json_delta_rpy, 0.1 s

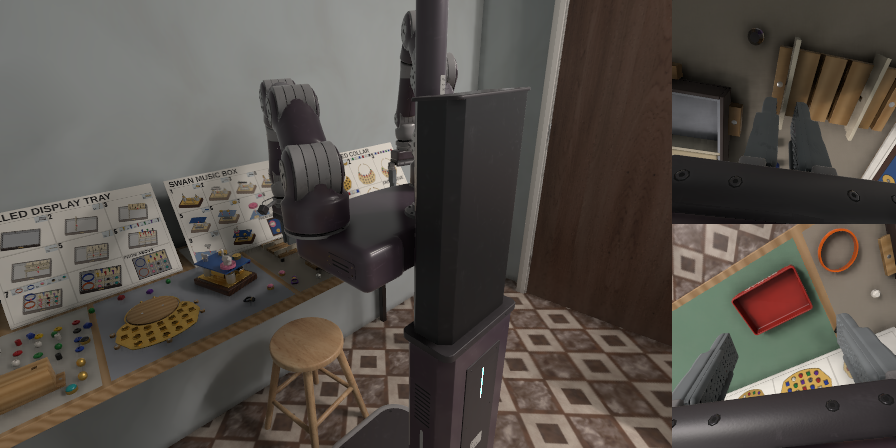R 306 -363 176, 1 -1 -100, 30 95 0, 94. L 472 31 48, -1 0 -100, 100 1 -1, 16. Base. Camera -462 536 497, 74 -56 -36, -62 -78 -7

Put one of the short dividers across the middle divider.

{"left": {"position": {"x": 0.0, "y": -0.2, "z": -4.7}}}
